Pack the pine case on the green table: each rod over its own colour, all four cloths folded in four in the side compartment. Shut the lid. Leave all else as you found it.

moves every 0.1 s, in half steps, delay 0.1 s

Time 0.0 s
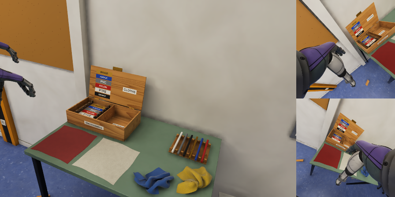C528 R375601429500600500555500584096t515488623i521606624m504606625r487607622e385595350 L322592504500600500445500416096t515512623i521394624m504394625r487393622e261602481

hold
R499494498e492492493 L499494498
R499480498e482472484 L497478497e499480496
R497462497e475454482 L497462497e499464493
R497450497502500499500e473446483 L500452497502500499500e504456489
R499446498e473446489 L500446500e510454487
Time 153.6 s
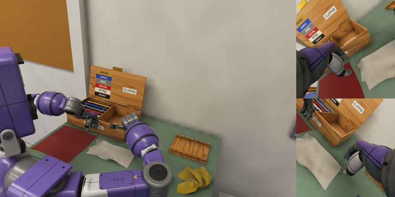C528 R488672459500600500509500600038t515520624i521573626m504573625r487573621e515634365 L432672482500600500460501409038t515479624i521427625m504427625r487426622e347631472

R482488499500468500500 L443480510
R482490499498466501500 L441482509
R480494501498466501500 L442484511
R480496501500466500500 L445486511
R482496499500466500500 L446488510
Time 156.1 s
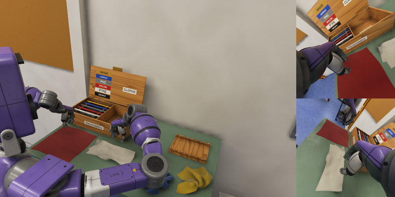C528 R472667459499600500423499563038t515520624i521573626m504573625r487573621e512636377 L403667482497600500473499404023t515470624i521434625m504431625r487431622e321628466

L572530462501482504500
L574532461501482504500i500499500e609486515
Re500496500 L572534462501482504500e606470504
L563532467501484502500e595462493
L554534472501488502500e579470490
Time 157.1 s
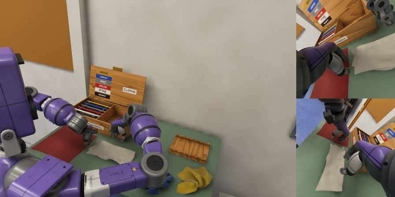C528 R472667459499600500422500563038t515520624i521573626m504573625r487573621e512635377 L431685468493600501495500400027t515474624i521432625m504432625r487431622e363623470

L502524499
L502524499
L500524500
L500518500
L500514500
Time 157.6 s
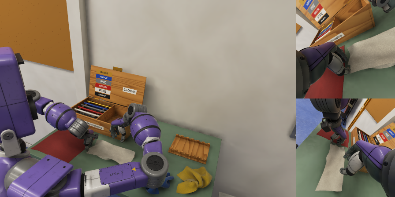C528 R472667459499600500422500563038t515520624i521573626m504573625r487573621e512635377 L431691468493600501495500400027t515474624i521432625m504432625r487431622e365627470

hold
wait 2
L500500500
L500502500
L500506500
L500506500
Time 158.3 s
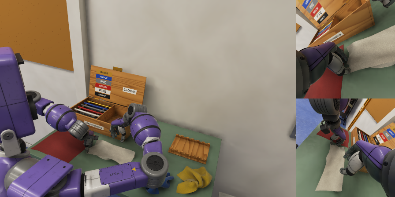C528 R472667459499600500422500563038t515520624i521573626m504573625r487573621e512635377 L431693468493600501495500400027t515474624i521432625m504432625r487431622e365629470

L500504500
L500504500
L499506498
hold
hold
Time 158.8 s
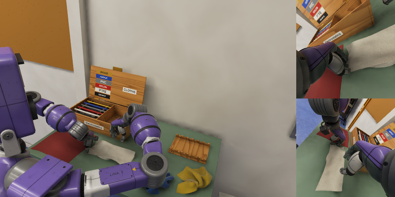C528 R472667458499600500422500563038t515520624i521573626m504573625r487573621e512635377 L431694468493600501495501400027t515474624i521432625m504432625r487431622e365629470

L498506501
hold
Li500500501
Lt500500501
Lt500496500i500504500m500504500r500505500
L499506498i500505500
L499504498t500494500i500506500m500504500r500505500
Lt500495500i500505500m500504500r500505500
Lt500496500i500506500m500504500r500505500
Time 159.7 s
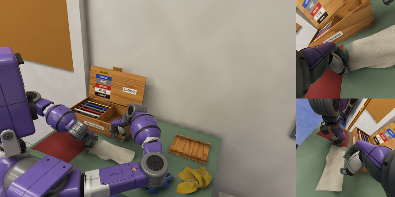C528 R472667459499600500422500563038t515520624i521573626m504573625r487573621e512635377 L431694468493600501495501400018t515470624i521437626m504436625r487436622e365629470

L499506498t500495500i500506500m500505500r500505500
Lt500495500m500505500r500505500
Lt500495500m500504500r500503500
L499504498t500496499i500504499m500501500r500506500
Lt500492497i500507498m500502499r500506500
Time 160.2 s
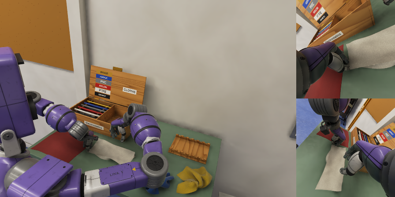C528 R472667459499600500422500563038t515520624i521573626m504573625r487573621e512635377 L431694468493600501495501400005t515463625i521444626m504443625r487444622e365629470

Lt501491497i500508498m500502499r500506500
Lt500494498
L500504500i500503499
hold
Lt501498499i500502499
Lt501500500i500501500
hold
Rt500497500i500503499m500503500r500503500 L500502497t500501500i499500500m500499500r500499500
L500498497t500502501i500497501m500498501r500496500
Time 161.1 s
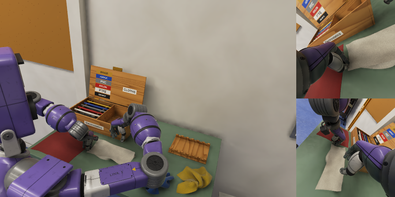C528 R472667458499600500422500563038t515520624i521573626m504573625r487573621e512635377 L431694468493600501495501400000t515460623i521449625m504445624r487450622e365629470

Ri500502500 L500494500t500504501i500494500m500497501r500492500
L500486500t500505501i500493500m500497501r500492500
L498480501499500498500t500507500i500492500m500495500r500492500
L497474503499502498500t500509500i500490500m500491500r500492500
L493464503499504496500r500492500
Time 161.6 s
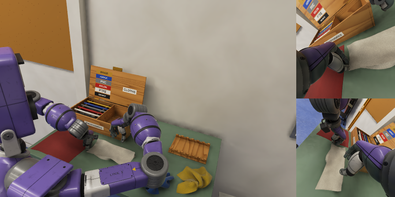C528 R472667459499600500422500563043t514518624i521576625m504576625r487576621e512635377 L431691468493600501495500400009t515465624i521441625m504441625r487441622e364628470

L489454506499504493500i500495500
R497500500 L482450509499506493500t500504500i500497500m500497500r500495500e457472501
R497502500 L474450513498508494500t500508500i500493500m500493500r500492500e446468500
R494508502499496498500 L458458518498510494500
R491514508499490498500 L438468525497512497500
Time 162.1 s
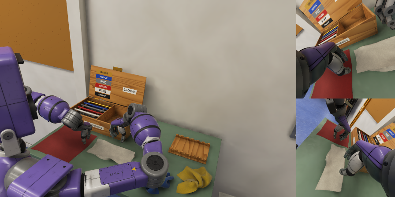C528 R472667459499600500422499563043t514518624i521576625m504576625r487576621e512635377 L427680470499600500490500401028t515474624i521432625m504431625r487431622e354622470

R485514510500488500500 L427476530499514498500
R485516510500488500500 L421480533500514500500
R485516510499488498500 L423480531500514500500e396498476
R485518510499488498500 L421480533500514500500
R485518510502488499500 L423480531500514500500
